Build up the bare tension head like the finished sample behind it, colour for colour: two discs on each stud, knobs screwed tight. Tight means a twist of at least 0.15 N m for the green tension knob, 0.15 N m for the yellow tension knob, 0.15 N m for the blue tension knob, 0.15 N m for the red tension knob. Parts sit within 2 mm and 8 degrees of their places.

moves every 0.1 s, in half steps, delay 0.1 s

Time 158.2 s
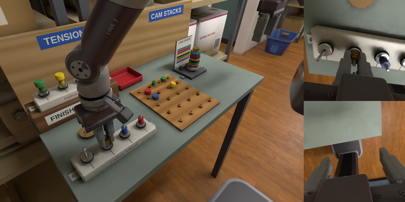C539 R609566425500600500574500567094e639451399 L474602329500600500575500566016e521494323

hold
hold
L502486499
L502466499
L508452514501506502500
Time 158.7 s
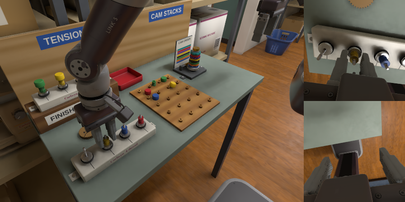C539 R609566426500600500574500567094e639451399 L474601328500600500575500566027e521493323

L518452539500514500503
L528464566500526500500
L535482586500534500500
L540494595500540500500
L539500598502542499500
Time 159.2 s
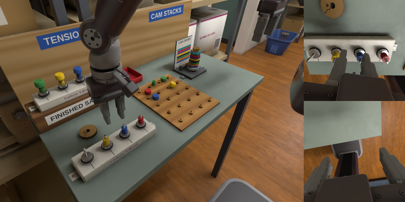C539 R609566426500600500574500567094e639451400 L480592343500600499587500550030e526485330

L539502598502542499500
L539506598502540499500
L541508596500540500500
L539510598500542500500
L539512598503542500500
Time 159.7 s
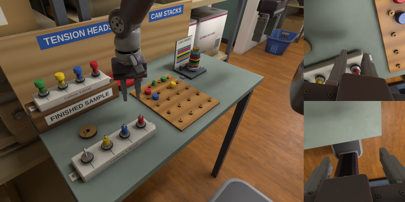C539 R609566426500600500574500567094e639451399 L489594368500600499599500515030e531486345

L539514598503542500500
L541514596502540499500
L539512598502540499500
L538512596502542499500
L538514596503542500500
